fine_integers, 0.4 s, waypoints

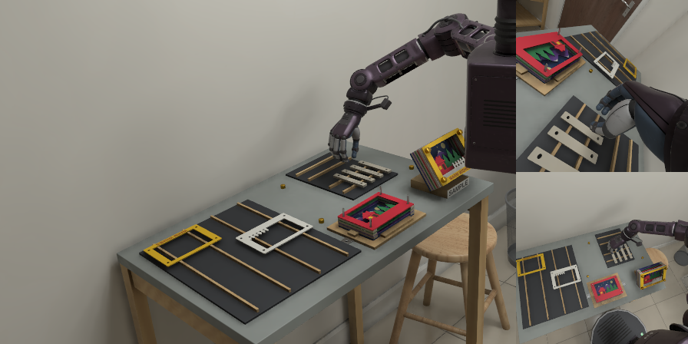R 500 -228 92, -5 1 -100, 30 95 0, 21, tips 13 22 104, 17 56 105, 3 56 105, -11 56 102, -23 58 92. Base. Camera -202 1264 834, 51 -75 -42, -85 -51 -11
50029,-22758,9188,-4640,-30581,-103,2136,1269,2238,10441,1748,5641,10542,348,5626,10501,-1061,5635,10198,-2302,5843,9196,0,0,0

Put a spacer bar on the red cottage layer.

49862,-23197,2323,-4649,-30550,-115,2115,1280,2225,10443,1747,5656,10545,349,5571,10549,-1062,5632,10201,-2265,5909,9215,4,-17,1
